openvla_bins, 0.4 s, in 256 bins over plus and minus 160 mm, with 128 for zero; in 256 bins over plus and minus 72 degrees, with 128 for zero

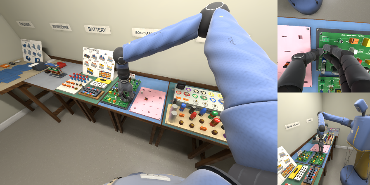R -97 53 752, 0 73 69, -94 -23 24, 0, tips 0 -12 177, 15 8 178, -15 10 178. Base. Head -7 43. Camera 1424, 0 -73 -69

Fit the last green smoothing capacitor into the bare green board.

128 129 129 129 130 130 0 128 128 128 128 128 128 128 128 128 128 128 128 128 128
